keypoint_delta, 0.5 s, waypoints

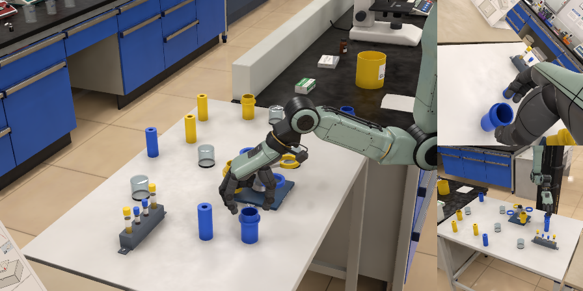R 50 820 1254, 0 100 0, -100 0 -2, 59, tips 19 17 148, 31 95 150, 8 95 150, -13 48 80. Base. Camera 1755, -1 46 89, 100 3 0

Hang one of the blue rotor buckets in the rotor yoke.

R500519500464499499537500501t500516500i500484500m500484499r500500500 B500500500
